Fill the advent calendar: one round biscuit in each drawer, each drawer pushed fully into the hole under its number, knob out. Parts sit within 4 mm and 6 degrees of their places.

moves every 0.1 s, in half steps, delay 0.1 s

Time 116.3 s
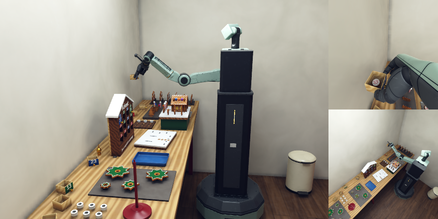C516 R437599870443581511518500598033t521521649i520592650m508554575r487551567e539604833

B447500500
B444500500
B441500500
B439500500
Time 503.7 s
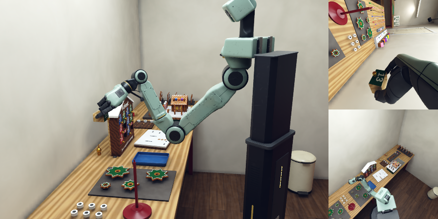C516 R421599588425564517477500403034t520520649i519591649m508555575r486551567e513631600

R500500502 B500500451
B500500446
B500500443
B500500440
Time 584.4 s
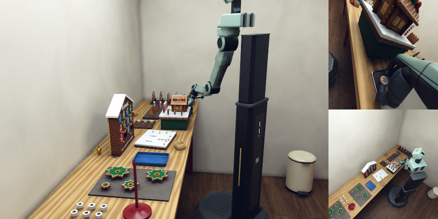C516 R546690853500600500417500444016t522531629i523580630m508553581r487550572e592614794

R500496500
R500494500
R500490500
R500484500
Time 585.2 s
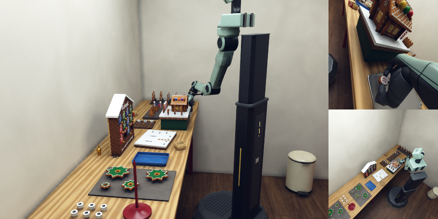C516 R545681853500600500417500445016t522531629i523580630m508553581r487550571e592615792

R455428489500506500500
R448420487498508500500
R446416487498510500500
R443416488500510500500
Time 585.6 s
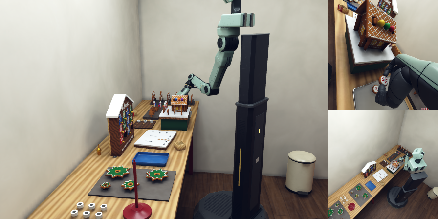C516 R535664850500600501414500450016t522531629i523580630m508553581r487550571e589616790

R442418486500510502500
R441420481498512501500
R440424475498514500500
R437428470500518500500
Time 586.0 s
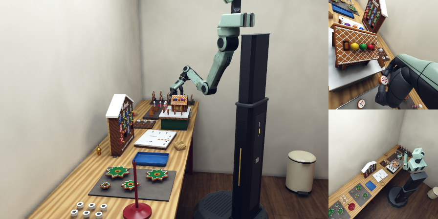C516 R522646847500600500409500458016t522531629i523580630m508553581r487550571e584614790

R433436461500522502500
R431446452500526502500
R429460444500530500500
R431472436500532500500
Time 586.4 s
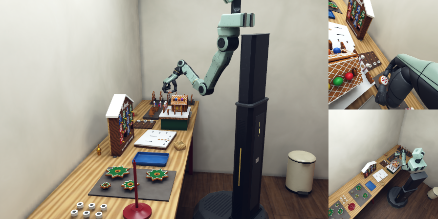C516 R507632837500600501403500475016t522531629i523580630m508553581r487550571e578614787

R437484431500534502500
R441494428500536502500
R448500426500536502500
R452500426500534502500
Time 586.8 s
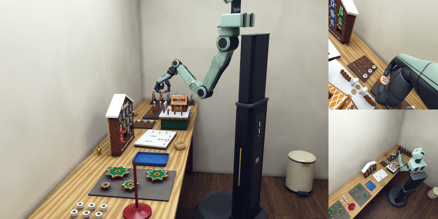C516 R493629821500600501400500502016t522531629i523580630m508553581r487550571e574618776

R456500427500534502500
R460500426500534500500
R465500424500536500500
R470500423500536502500
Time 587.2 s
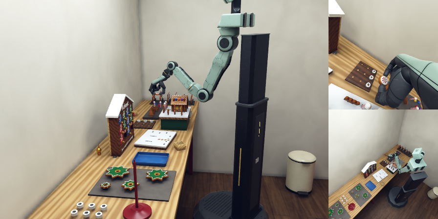C516 R483629805501600500404500529016t522531629i523580630m508553581r487550571e573621765

R473500423500534502500
R480502423500534500500
R489508419500534500500
R500512418500534500500
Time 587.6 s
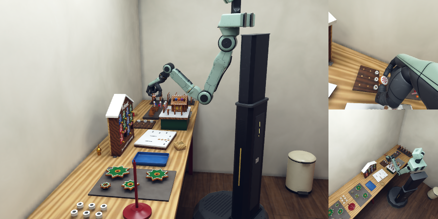C516 R478629787500600500416500554016t522531629i523580630m508553581r487550571e572622755

R514522417500534500500
R529532416500534500500
R542540420498532500500
R549542428498528500500
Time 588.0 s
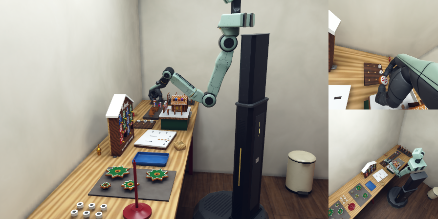C516 R482635769500600501433499574016t522531629i523580630m508553581r487550571e577625745

R549540442499522498500
R544536455499516498500
R532528471498510500500
R521518482498506500500
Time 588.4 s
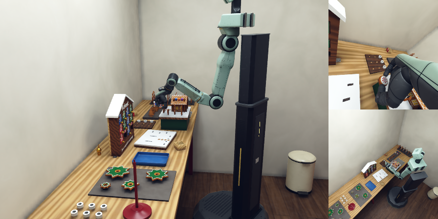C516 R493644756500600501446499584016t522531629i523580630m508553581r487550571e587627741

R511508490
hold
R500500500500500498500
hold
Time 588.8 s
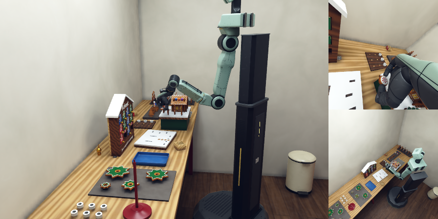C516 R495645755500600500447500585016t522531629i523580630m508553581r487550571e590628740

hold
B500500501
B500500506
B500500516
B500500528
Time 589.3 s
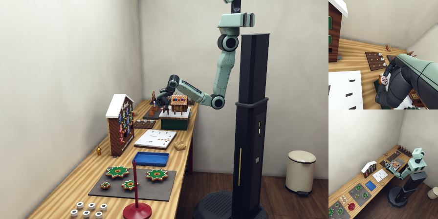C516 R495645754500600500447500585016t522531629i523580630m508553581r487550571e590628740

R499500498 B500500538
B500500546
B500500552
B500500557
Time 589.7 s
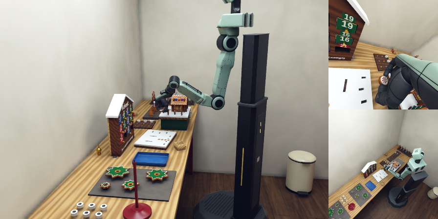C516 R492645740500600500438500578016t522531629i523580630m508553581r487550571e589628737

B500500560
R500500498 B500500560
B500500558
B500500555
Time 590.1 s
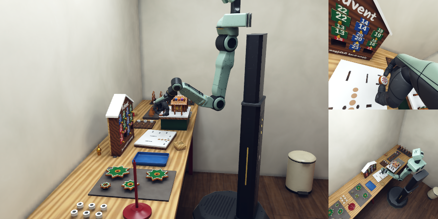C516 R493645716500600500425500566016t522531629i523580630m508553581r487550571e588628730

B500500549
R500500502 B500500540
B500500531
B500500521
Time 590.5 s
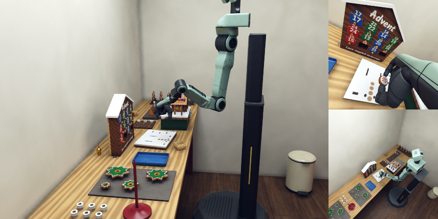C516 R496645696500600501416500553016t522531629i523580630m508553581r487550571e588628725

R500500502 B500500510
R499500504
hold
hold
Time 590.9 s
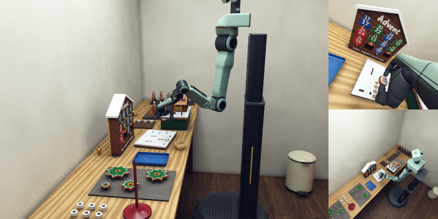C516 R498645691500600501413500550016t522531629i523580630m508553581r487550571e588628724

hold
hold
R507508496
R518516492500498500500
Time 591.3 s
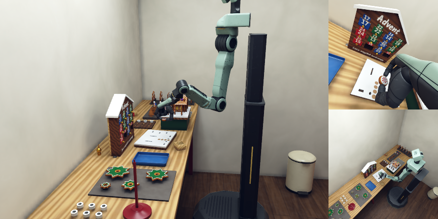C516 R498645692500600500413500550016t522531629i523580630m508553581r487550571e588628724

R534530488500496500500
R550544481500496500500
R562556474500494500500
R569562470498492500500
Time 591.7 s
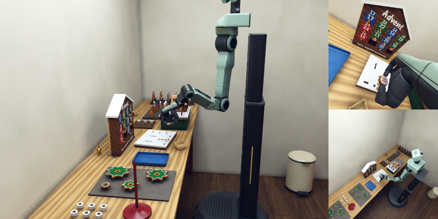C516 R506653688500600501412500548016t522531629i523580630m508553581r487550571e594629728

R566560473498494500500
R557552477498496500500
R535546484498496500500
R514542493
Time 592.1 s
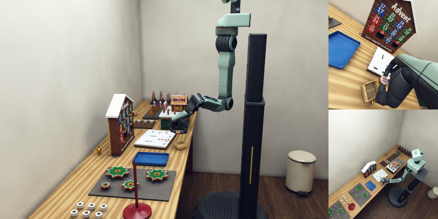C516 R520666682500600501410499544016t522531629i523580630m508553581r487550571e603629736

R504534499
R502526500
R500514500
hold
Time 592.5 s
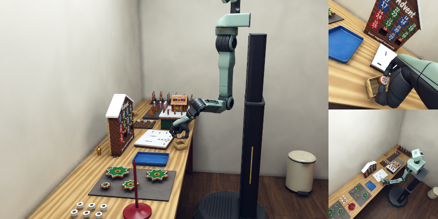C516 R521673682500600500410500543016t522531629i523580630m508553581r487550571e605629738

hold
hold
R500504500
R500508500500498500500
R498514500
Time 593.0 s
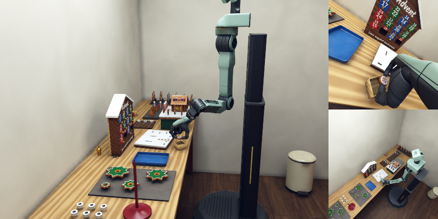C516 R521674682500600500410500543016t522531629i523580630m508553581r487550571e605629738

R498522500500498500500
R498524500
R500522500
R500518500
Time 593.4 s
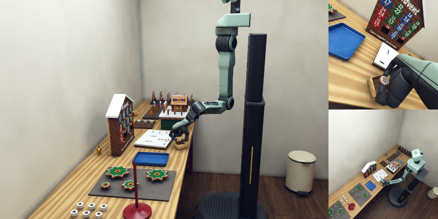C516 R521679682500600500409500542016t522531629i523580630m508553581r487550571e606629738

R500510500
R500504500
hold
Rt500501500i500499500
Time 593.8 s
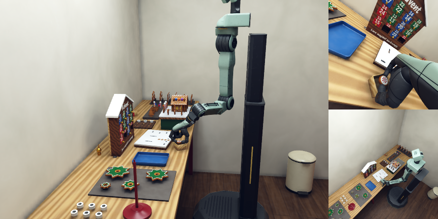C516 R521681681500600500409500542016t522531629i523580630m508553581r487550571e606629738

Rt500499500i500501500
hold
Rt500498500i500501500
Ri500501500
Rt500496501i500503500
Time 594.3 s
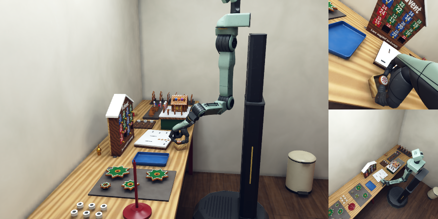C516 R521681681500600500409500542018t522530629i523581630m508553581r487550571e606629738

Rt500497500
Rt500499500i499503500m500500504r500499504
Rm500500507r500499506
R500498500r500499506
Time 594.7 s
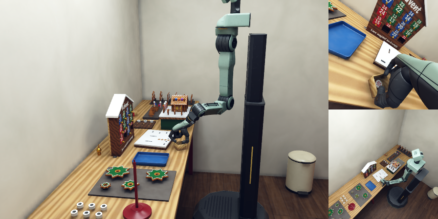C516 R521681681500600500409500542023t522527629i523584631m508553581r487550572e606629738

R500482500
R500464500m500500502
R500456500500498500500r500500501
R500460500m500500502r500500501
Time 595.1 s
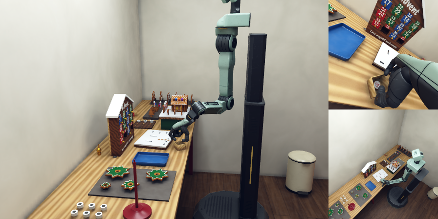C516 R521677681500600500409500542023t522527629i522585631m508553588r487549578e605629738

R500476500
Rr500500501
hold
hold
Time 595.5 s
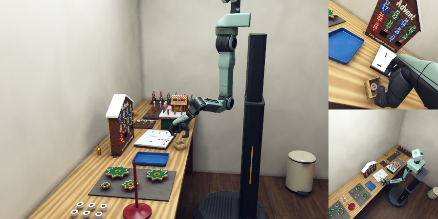C516 R521671681500600500409500541023t522527629i522585631m508553590r487549579e605629738

Rt500500501i499501502
Rt501494509i498509511
Rt501481518i497524518
Rt501470518i498532515
Rt498469509i500524506
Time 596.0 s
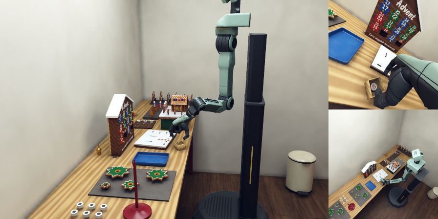C516 R521671681500600500409500541044t523515643i519604647m508553590r487549580e605629738

hold
Rt497491499i500506499
Rt498495499i500505499
hold
hold
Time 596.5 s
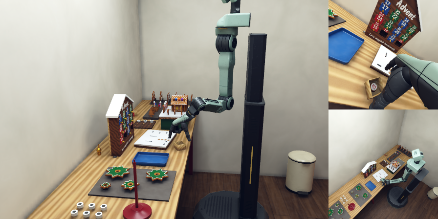C516 R521671681500600500409500541081t520488648i519624648m508553590r487549580e605629738

hold
R501498502498504501500t500507501i500497501
R503498503495506503500t500511501i500493501
R507498504491510504500t500513501i500491502
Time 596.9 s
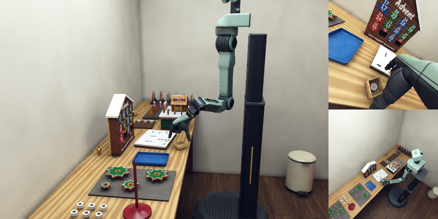C516 R521671682499600499410500543078t520491648i520624649m508553590r487549580e605629738

R509498504486516507500t500512500i500490500
R513498505483520510500t500511500i500490500
R515496508481522512500t500505500i500490500
R517496508480522514500t500505500i500495500
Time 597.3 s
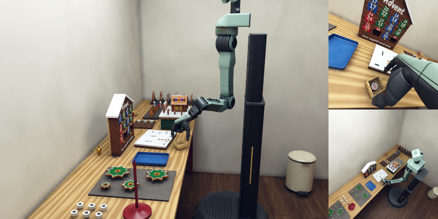C516 R523670682492599488416500554056t520506649i520610650m508553590r487549580e608629741

R517496506480524516500t500504500i500495500
R517498506482524516500i500495500
R517498506482524516500i500497500m500500499
R517498504482524516500t500505500i500495500m500500496r500500497
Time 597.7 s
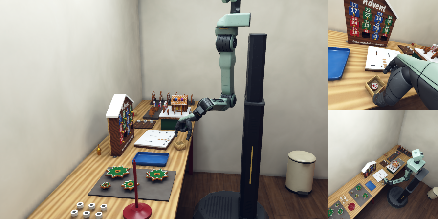C516 R526669683477594476427499569048t520510649i520603650m508553590r487549580e612628748

R517498504484524517500t500501500i500499500m500499500r500499500
R517498504485524519500t500499500m500500502
R517498504485524519500r500500502
R517498504485524519500
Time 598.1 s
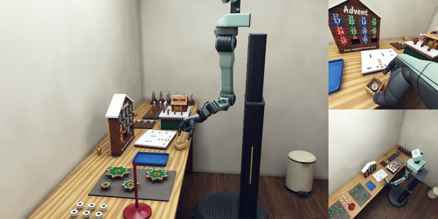C516 R529668684459586471442500581046t520512649i520601650m508552589r487548579e613626754

R518498502487524519500
R516498502489522520500
R514500501491520518500
R510504500493516513500
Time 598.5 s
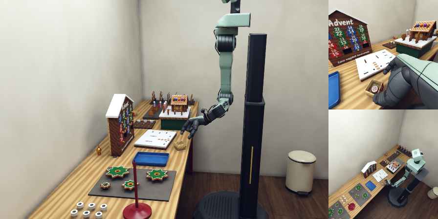C516 R532667685441575472457500590047t520511649i520601650m508553590r487549580e610626756

R508510500496512509500
R504516501
R502518500
R500512500
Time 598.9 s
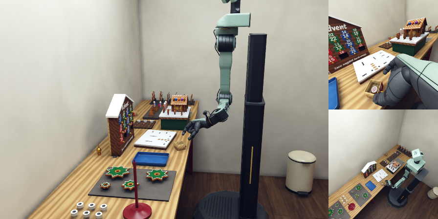C516 R533670685434571474464500593047t520511649i520601650m508553590r487549580e608627755

R500504500
hold
hold
R492506498
R485512494
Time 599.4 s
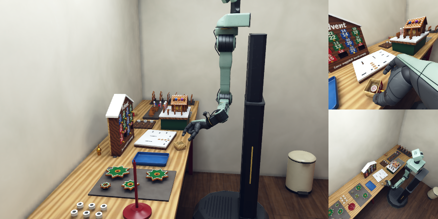C516 R533671685434571474464500593047t520511649i520601650m508553590r487549580e608627755

R476522490
R470530488
R479534493
R491534496
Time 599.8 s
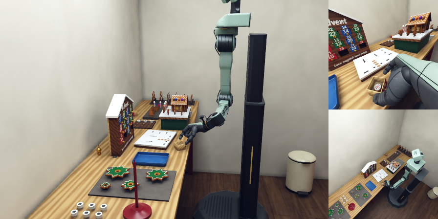C516 R528677683434571474464500593047t520511649i520601650m508553590r487549580e608628751

R498528500
R500520500
R500512500
hold
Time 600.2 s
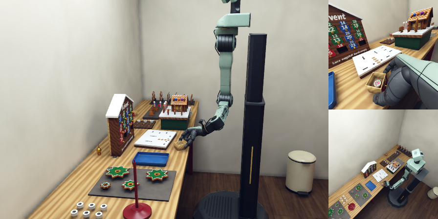C516 R527682683434571474464500593047t520511649i520601650m508553590r487549580e607628749

hold
Rt500502500i500498500
Rt500506500i500495500
Rt500509500i500492500
Rt500511500i500490500
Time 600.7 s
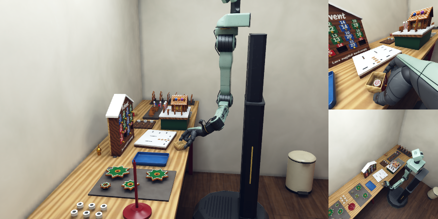C516 R527682683434571474464500593042t520514649i520598650m508553590r487549580e607628749

Rt500501500i500498500m500500499
Rt500507499i501493499m500500498r500500498
Rt501514498i502486498m500499496r500500496
Rt501519497i502482497m500500496
Rm500500496r500500496
